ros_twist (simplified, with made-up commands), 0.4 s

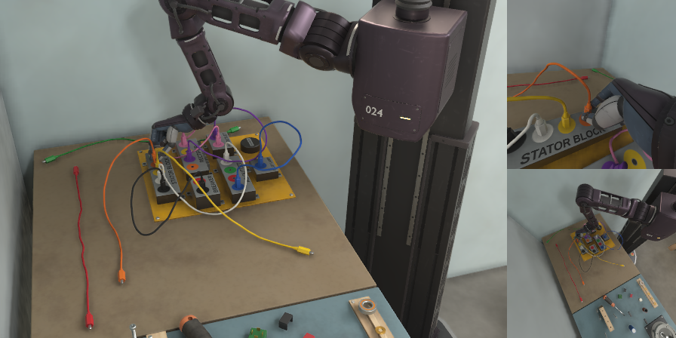R 203 -520 44, 59 -6 -80, 6 -99 12, 0, tips 14 31 104, 13 48 106, 5 38 52, -8 36 47, -18 35 42. Base. Camera 1192 297 829, -73 -41 -55, -48 88 -1

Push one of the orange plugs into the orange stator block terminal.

twist: {linear: {x: -0.002, y: 0.002, z: -0.006}, angular: {x: 0.00, y: -0.01, z: 0.19}}
gripper: {position: 0.000}
thumb: {thumb_x: 0.000, thumb_y: 0.000, thumb_z: 0.000}
index: {index_x: -0.001, index_y: -0.003, index_z: 0.000}
middle: {middle_x: 0.000, middle_y: 0.000, middle_z: 0.000}
ring: {ring_x: 0.000, ring_y: 0.000, ring_z: 0.000}
little: {little_x: 0.000, little_y: 0.000, little_z: 0.000}
cmd_vel: {linear: {x: 0.000, y: 0.000}, angular: {z: 0.000}}
